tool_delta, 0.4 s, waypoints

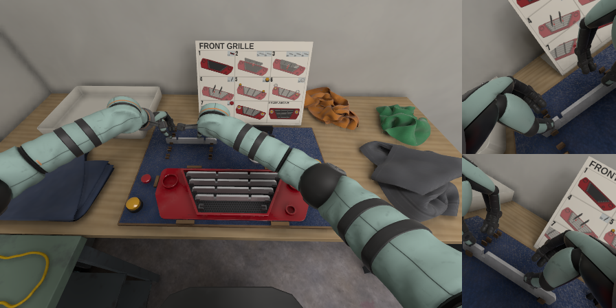R -111 470 474, -33 94 10, 2 -10 99, 20, tips 12 23 105, 18 56 105, 4 56 105. L -212 472 475, 23 97 5, -1 5 -100, 20, tips 13 -23 105, 18 -56 105, 4 -55 106. Base. Head 0 41. Camera 539, 0 78 62, 100 0 0

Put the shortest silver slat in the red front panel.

R496497511t500501500i500499500m500500500 L498503511500500500501t500500500i500500500m500500500 B500500500
